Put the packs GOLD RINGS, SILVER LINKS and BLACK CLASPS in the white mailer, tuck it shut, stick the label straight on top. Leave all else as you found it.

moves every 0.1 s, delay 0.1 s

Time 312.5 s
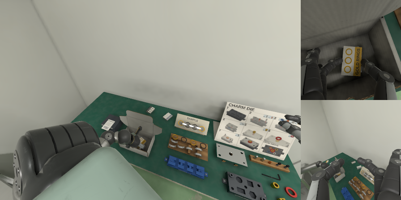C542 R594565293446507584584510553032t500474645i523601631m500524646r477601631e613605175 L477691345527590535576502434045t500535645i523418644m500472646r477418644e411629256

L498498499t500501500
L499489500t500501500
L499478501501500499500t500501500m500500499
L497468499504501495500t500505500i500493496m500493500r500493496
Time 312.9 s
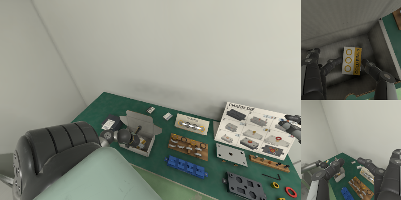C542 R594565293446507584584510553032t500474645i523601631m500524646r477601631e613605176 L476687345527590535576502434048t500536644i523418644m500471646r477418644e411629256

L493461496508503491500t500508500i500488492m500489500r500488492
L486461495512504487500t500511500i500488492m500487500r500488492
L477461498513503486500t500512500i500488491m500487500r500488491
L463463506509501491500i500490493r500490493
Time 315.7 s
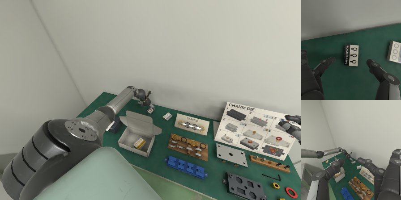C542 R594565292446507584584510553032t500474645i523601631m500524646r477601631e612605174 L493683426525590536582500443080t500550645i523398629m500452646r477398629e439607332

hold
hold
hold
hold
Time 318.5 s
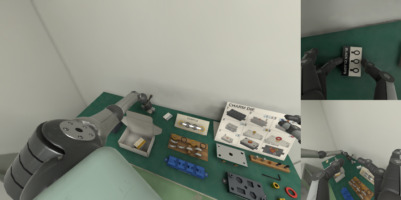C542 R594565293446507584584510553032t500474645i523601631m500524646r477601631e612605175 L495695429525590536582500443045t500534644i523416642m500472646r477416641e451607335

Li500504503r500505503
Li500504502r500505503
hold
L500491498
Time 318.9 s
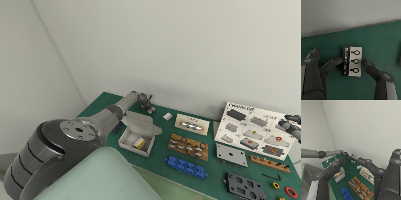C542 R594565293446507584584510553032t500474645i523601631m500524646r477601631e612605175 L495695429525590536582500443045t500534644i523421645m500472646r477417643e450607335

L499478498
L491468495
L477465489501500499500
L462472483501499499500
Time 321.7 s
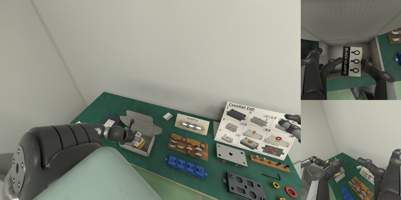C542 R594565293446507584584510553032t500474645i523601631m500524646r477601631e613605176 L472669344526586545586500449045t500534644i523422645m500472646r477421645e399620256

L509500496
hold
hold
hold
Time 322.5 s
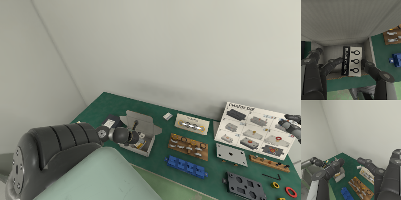C542 R594565293446507584584510553032t500474645i523601631m500524646r477601631e613605176 L476669342526586545586500450045t500534644i523422645m500472646r477421645e402623256

hold
hold
L500510502498501502500e501501509
L502522505496502504500e504505516
L502528506496502504500e507506514
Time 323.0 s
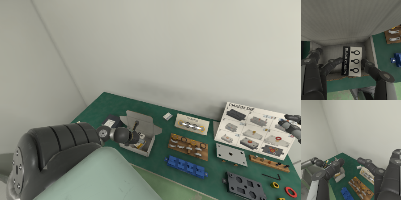C542 R594565293446507584584510553032t500474645i523601631m500524646r477601631e613605176 L476673343524587543586501449045t500534644i523422645m500472646r477421645e403623258

L501529505497502503500e506505508
L500526503498501502500e503503504
L499520500
L499511498
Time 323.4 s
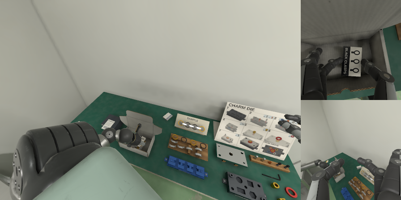C542 R594565293446507584584510553032t500474645i523601631m500524646r477601631e613605176 L477685345522590538585502447045t500534644i523422645m500472646r477421645e405625261

L499503498500500500500
hold
hold
hold
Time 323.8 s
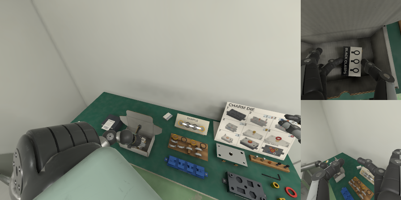C542 R594565293446507584584510553032t500474645i523601631m500524646r477601631e613605176 L477687345521590538585502447045t500534644i523422645m500472646r477421645e404625261

hold
L500498499
L501498499
hold
hold
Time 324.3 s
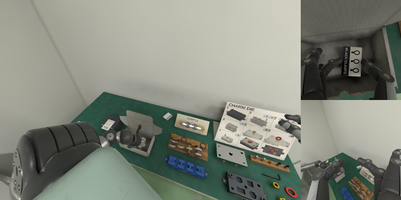C542 R594565293446507584584510553032t500474645i523601631m500524646r477601631e613605176 L477687345521590538585502447045t500534644i523422645m500472646r477421645e405625261

hold
L498500499t500495499m500508498
L497500499t500499500m500501500
Lt500501500m500499500
L499498499
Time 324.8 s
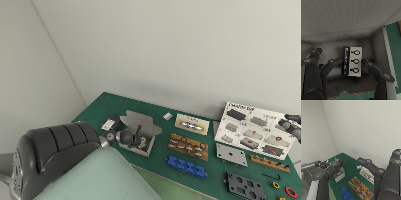C542 R594565293446507584584510553032t500474645i523601631m500524646r477601631e613605176 L477687345521590538585502447046t500535644i523422645m500471646r477421645e404625261

L500491500t500501500m500500499
L500482500t500501500m500499500
L496474498502501498500t500505500i500498499m500495500r500498499e497497501
L493468496503503497500t500507500i500488494m500491500r500488493
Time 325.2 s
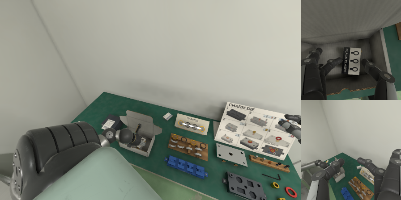C542 R594565293446507584584510553032t500474645i523601631m500524646r477601631e613605176 L477683345522590538585502447048t500536645i523422645m500470646r477421645e405625261

L493470494504504496500t500505500i500486492r500486492
L495475494504504495500t500502500i500486492m500495500r500487492
L497486496i500487491r500488491
Li500490492r500490492
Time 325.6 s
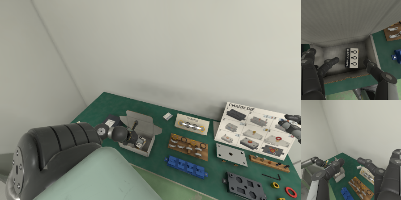C542 R594565293446507584584510553032t500474645i523601631m500524646r477601631e613605176 L475670343529586542582500443061t500541645i523409638m500462646r477408637e401621258

Li500493494
Lr500496497
hold
hold
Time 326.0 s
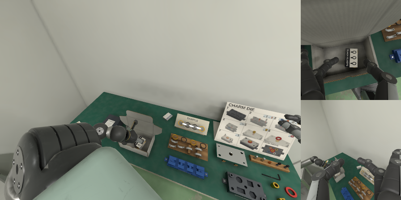C542 R594565293446507584584510553032t500474645i523601631m500524646r477601631e613605176 L475670343530586542582500442062t500541645i523399630m500461646r477398630e400621258

hold
L498500499
hold
L499500499
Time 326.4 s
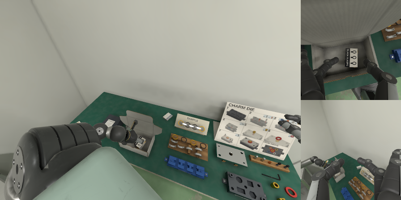C542 R594565293446507584584510553032t500474645i523601631m500524646r477601631e613605176 L475670343530586542582500442062t500541645i523398630m500461646r477398629e400621258

hold
hold
B498502503
B491508511
B480515523
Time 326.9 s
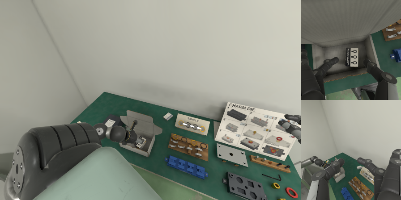C542 R594565293446507584584510553032t500474645i523601631m500524646r477601631e612605175 L474670343529586542582500442062t500541645i523398630m500461646r477398629e400621259

B469522535
B460528544
B453534551
B450536555
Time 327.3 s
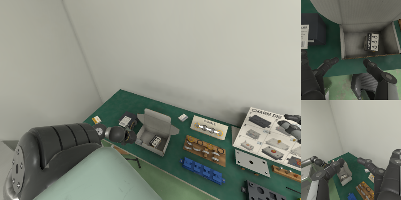C542 R593565293446507584584510553032t500474645i523601631m500524646r477601631e614605173 L473670342529586542582500442062t500541645i523398630m500461646r477398629e402620259

B449536558
B451533555
B456530550
B461527544
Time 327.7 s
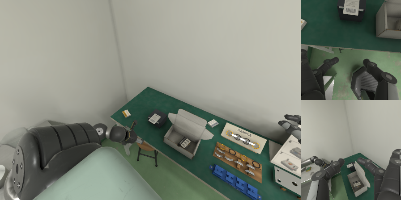C542 R595565293446507584584510553032t500474645i523601631m500524646r477601631e616605173 L475670343530586542582500442062t500541645i523398630m500461646r477398629e405621260

B469522535
L501499499 B480515523
B490508512
hold
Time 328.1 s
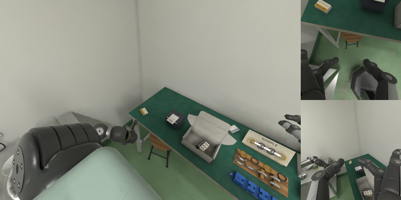C542 R595565293446507584584510553032t500474645i523601631m500524646r477601631e616605176 L476670343530585542582500442062t500541645i523398630m500461646r477398629e403621259

hold
hold
hold
hold
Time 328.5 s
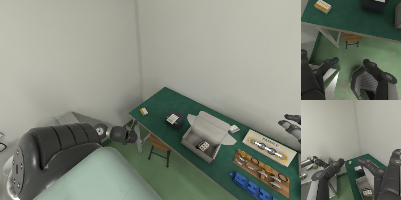C542 R594565293446507584584511553032t500474645i523601631m500524646r477601631e611605176 L474670343529586542582500442062t500541645i523398630m500461646r477398629e399621258

hold
hold
hold
hold
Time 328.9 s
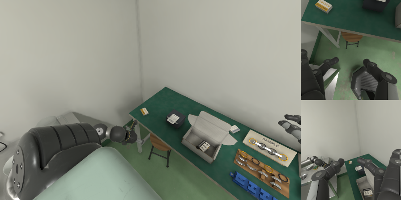C542 R594565293446507584584510553032t500474645i523601631m500524646r477601631e613605176 L475670343530586542582500442062t500541645i523398630m500461646r477398629e400621258

R505513503498501499500 L513497505503505496500t500499500m500501500
R509527508496502497500 L528494511506511492500t500496500m500504500
R513540513495502495500 L541491518506516491500t500492500m500508500
R518549517493503494500 L551488524505520491500t500490500m500510500
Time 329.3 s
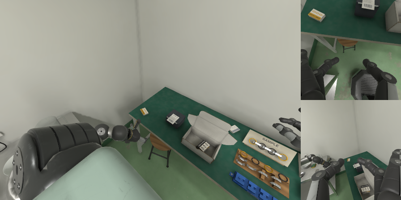C542 R598573296448512585585510551032t500474645i523601631m500524646r477601631e613605176 L483668346541581543575497434058t500539645i523398629m500463646r477398629e402623259

R520554520492504494500 L556487526504522491500t500488500m500511500
R520556520492504494500 L557487526503522492500t500498500m500503500
R519555518492503494500 L556486525502522493500t500494499i500503503m500508498r500502502
R518554516492503494500 L556485524502523493500t500498500i500499500m500502500r500500499
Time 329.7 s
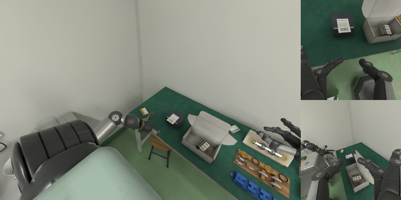C542 R607598304454526585589508546032t500474645i523601631m500524646r477601631e613605178 L509663357562573530549494413040t500530645i523398629m500473646r477398629e410627281

R519555517492504494500 L557485525503523492500m500499500
R520554518492504494500 L557486525503522492500t500497500i500500499m500504500r500500499
R520554518492504494500 L558486525503522493500t500500501i500499499m500500501r500497498
R519555518492504493500 L558485526503523493500t500499500
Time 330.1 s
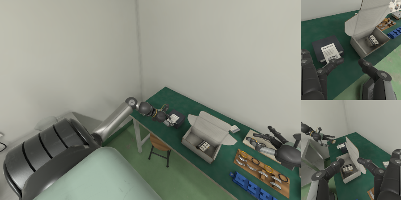C542 R616622313461539583591505540032t500474645i523601631m500524646r477601631e613606185 L534657368576564509516495401033t500527645i523400632m500476646r477401633e427626306

R515549519493504494500 L553487523502521493500t500495499i500498498m500506499r500498498
R511543521493503495500 L549487520502519494500t500499500i500497497m500501500r500498498
R507535521494503495500 L542488516502516495500t500499500m500499500e551462539
R503526519496503496500 L532490514502512496500e544460532
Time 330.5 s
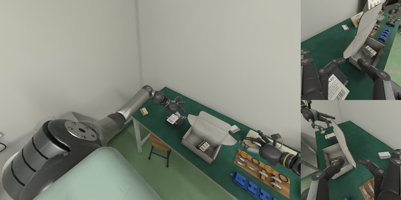C542 R623644322468551580593502536032t500474645i523601631m500524646r477601631e611606196 L558651377581557486484498401029t500525644i523401632m500478646r477398630e451615328

R500515512497502497500 L519493509502507498500
L507496502
R498499499 L500499499500500500500
hold
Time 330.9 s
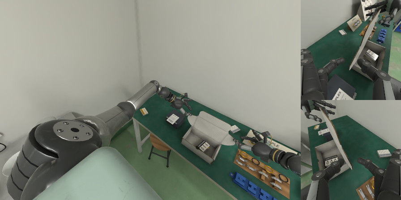C542 R623650327472555579594500534032t500474645i523601631m500524646r477601631e610606203 L565650381581555479475500403032t500526645i523401632m500476646r477397629e463603336

L499498498
hold
hold
hold
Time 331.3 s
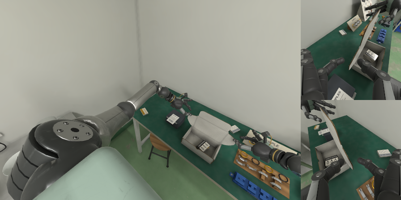C542 R623650327472555579594500533032t500474645i523601631m500524646r477601631e610607203 L565650381581555479475500403032t500526645i523401632m500476646r477397629e464603337

hold
R498498497 L499498498
hold
L500498498
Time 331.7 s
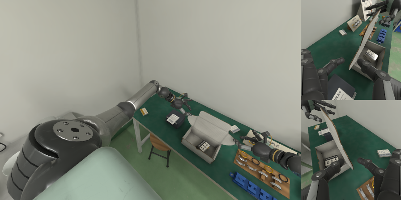C542 R623650326472555579594500533032t500474645i523601631m500524646r477601631e610607203 L565650381581555479475500403032t500526645i523401632m500476646r477397629e464603336

hold
hold
R497506502t500502500i500502498m500499500r500502498 L501505497t500499500i500497497m500501500
R495514504t500505500m500496500 L503510495t500496500m500505500
R494517505 L504512495
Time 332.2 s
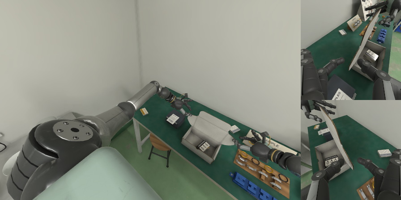C542 R623652327472555579594500534031t500475645i523601631m500524646r477601631e609607203 L566651380581555479475500403031t500525645i523401632m500477646r477397629e464604336

R495515504t500505500i500502498m500496500r500502498 L504512496t500496500m500504500
R497509502t500505500m500496500 L504511496t500496500m500505500
Rt500505500m500496500 L503510496t500496500
Rt500505500m500496500 L502505497t500496500m500505500
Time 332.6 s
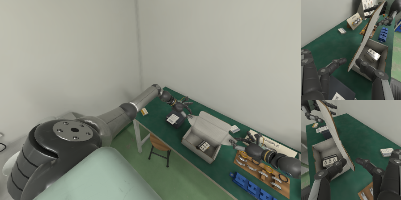C542 R621658329472555579594500533020t500481645i523600632m500519646r477600632e607609206 L568657379581555479475500403020t500520645i523401632m500482646r477397629e467604335

Rt500505500m500496500 L500501497t500496500m500505500
Rt500505500m500496500 Lt500496500m500505500
Rt500505500m500496500 Lt500496500m500505500
Rt500505500m500496500 Lt500496500m500505500
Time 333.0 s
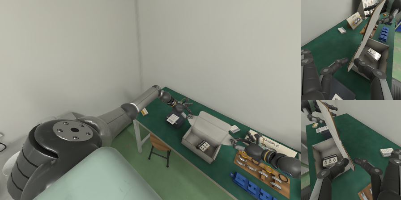C542 R621658329472555579594500533010t500486645i523600632m500514646r477600632e607609206 L568658379581555479475500403010t500516644i523401632m500488647r477397629e467605335

Rt500505500m500496500 Lt500496500m500505500
Rt500505500m500496500 Lt500496500m500505500
Rt500503500m500496500 Lt500496500m500504500
Rt500502499m500497499 Lt500499499m500504498
Rt500507496i500501499m500489495r500501499 Lt500494497i500499499m500512494r500504503
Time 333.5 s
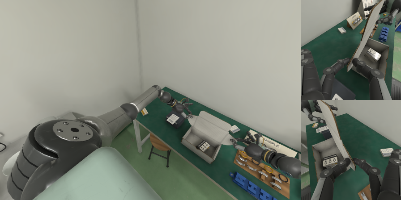C542 R621658329472555579594500533002t500491646i523600632m500511647r477600632e607609206 L568658379581555479475500403002t500512645i523401632m500493647r477397629e467605335

Rt500512494i500497502m500482491r500497502 Lt500489495i500502502m500519490r500506505
Rt500514493i500494505m500481490r500494505 Lt500487494i500505504m500519489r500506505
Ri500494505m500481491r500494505 Li500506504r500506505
R499498498i500496503r500496503 Li500506504m500518490r500506505
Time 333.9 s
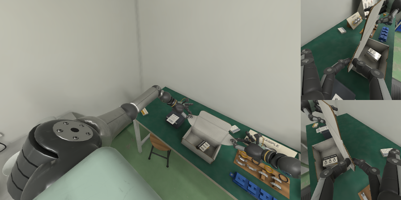C542 R621658329472555579594500534000t500492644i523595636m500508646r477595636e607609206 L568658379581555479475500403000t500511644i523404635m500495646r477402633e467605335

Ri500496502r500496502 Li500506504r500507505
Ri500497502r500497502 Li500507504r500507504
R499499498500501500500i500497502r500497502 L499498497500499500500i500506504r500507504
R495499496499507500500i500495503r500495503 L498499493500494501500i500505503r500507504
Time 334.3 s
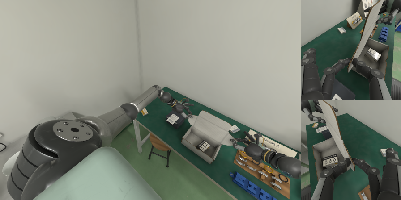C542 R621658329472555579594500534000t500492644i523589639m500508646r477589639e607609206 L568658379581555479475500403000t500511644i523412640m500495646r477411639e467605335

R491499493497513499500i500497502r500497502 L495498488501487503500i500504502r500507504e479535474
R486499491496517499500 L492498484501483504500e476540466
R482499492495521499500i500498501m500481490r500498501 L494498481501479505500r500504502
R480498495495524499500i500499500r500499500e483518488 L498498479500475505500i500502501m500519490r500503501
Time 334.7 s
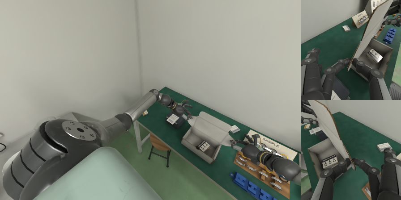C542 R618658327486558580598500517000t500492644i523587641m500509646r477587641e604615197 L566658376581558493491500400000t500510644i523418643m500495646r477418644e458617325

R478499499495525500500 L502498477499474505500
R477500503495526501500t500511495i500498501r500498501 L505499476499474505500i500503501r500502501
R476500505495526501500i500496502r500496502 L507500477499474504500
R475501504497524500500 L507502476500476503500
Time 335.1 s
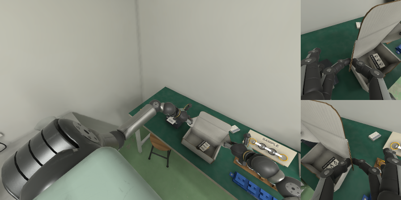C542 R611658326515564575598500480000t500493644i523585642m500508645r477585642e596623195 L566657369573565522529500404000t500510643i523420644m500495646r477421645e452629310

R474506501500520498500e492504511 L505505475502480500500
R476510496502514496500t500512494i500497501m500482491r500497501e505496506 L500509475504486497500
R479515491505506494500 L494514476506494495500e473501492
R483519488508500493500 L491518480508501493500e470498495
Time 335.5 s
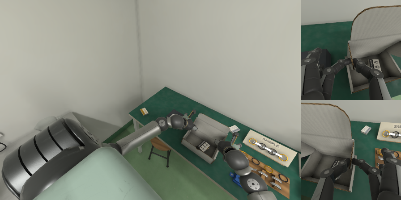C542 R602660327538564566588498452000t500492645i523581644m500508645r477581644e592625198 L566660360563564544556502417000t500511644i523421645m500495645r477422645e449634298

R485522487508497492500i500498501r500498501 L491522483509503492500e473499491
R488523488508496491500 L492523485509503493500
R490524490509496490500 L494524488510504492500
R493519493508497491500 L496520491509504493500
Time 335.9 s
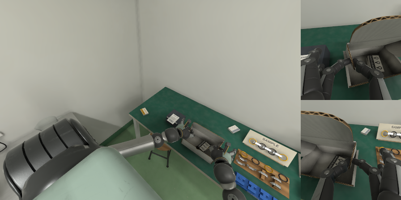C542 R597668322544551574588494452000t500492645i523578645m500509645r477578645e596623195 L562667354569551551556506417000t500511644i523421645m500494646r477422645e437634295

R495511497 L499512494
L501504496
L502502497500501500500
hold
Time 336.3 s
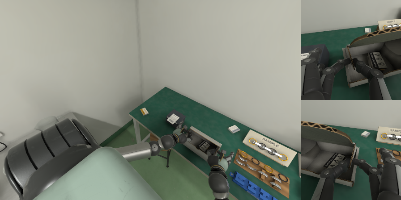C542 R596672320546542578588491453000t500492645i523577645m500509645r477577645e594625195 L561672353574542553554509417000t500511644i523421645m500494646r477422645e434634292

hold
R498502500 L502503496t500492497i500501500m500512495
L502504496t500499499i500501500m500502499
R498502501 Lt500501500i500499500m500499500
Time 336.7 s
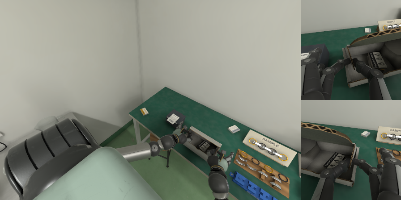C542 R596673320546542578588491453000t500492645i523577645m500508645r477577645e593625195 L561672352574542553555509417000t500511645i523422645m500494646r477422645e434634292

R498501501 L500501497i500499500
L494497496t500501500
L486492495t500501500m500500499
L477484493502502501500t500504500m500498499
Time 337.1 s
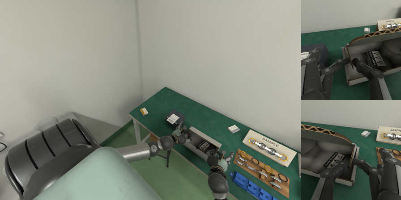C542 R595673320546542578588491453000t500492645i523577645m500508645r477577645e593625195 L559672351574543552554509416004t500512644i523421645m500490647r477422645e432634292

L473476493504506503500t500508500i500489494m500491499r500489494e466483512
L475464497507512506500t500511500i500485491m500488500r500485491e463473528
L480456501510517508500t500512500i500482489m500487501r500484491e466465540
L485454502512520510500i500488491r500486490
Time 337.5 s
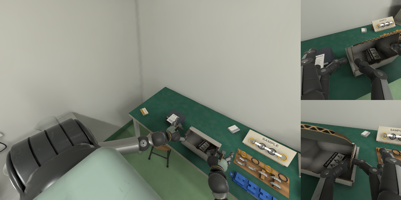C542 R595673320546542578588491453000t500492644i523577645m500508645r477577645e593625195 L549659349577543546542520411021t500520645i523410639m500481646r477411639e419627297

L491459501512520510500t500504500i500492493r500490492
L499465499512521510500t500502500i500496496r500493494
L508471496512521510500i500496497
Rm500482492 L517480494512520510500
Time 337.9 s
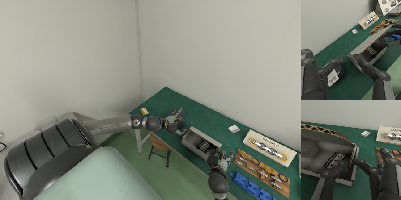C542 R596673320546542578588491453000t500492644i523577645m500508645r477577645e593625195 L547643348582549530509541409034t500526645i523403634m500475646r477399630e411611315

L525486493512521510500i500496496
L534493491512521510500i500497497
L540498489512521510500
L543499488512521511500
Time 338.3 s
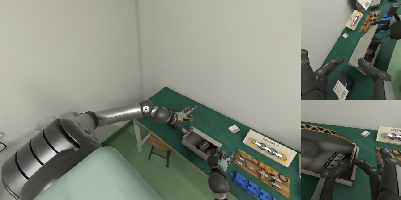C542 R595673320546542578588491453000t500492644i523577645m500508645r477577645e593625195 L559638345581557515475556421034t500527645i523398630m500475646r477398629e423608326

L542500487512520511500
L532504487509515508500
L520507488506510505500
L508505492
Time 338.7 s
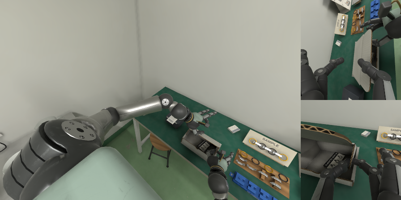C542 R595673320546542578588491453000t500492644i523577645m500508645r477577645e592625195 L575640339575566504449561440034t500527645i523398629m500475647r477398629e446608333

L501501497
hold
hold
hold
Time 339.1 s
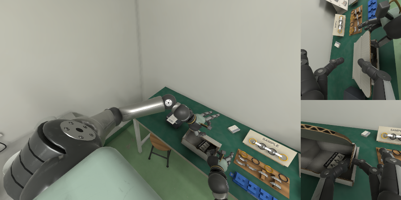C542 R595673320546542578588491453000t500492644i523577645m500508645r477577645e593625195 L576641338574567503447562442034t500527645i523398629m500475647r477398629e449609333

hold
L500500500
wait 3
Rt500507497m500491497 L499501499
Rt500501500m500499500 L498502499
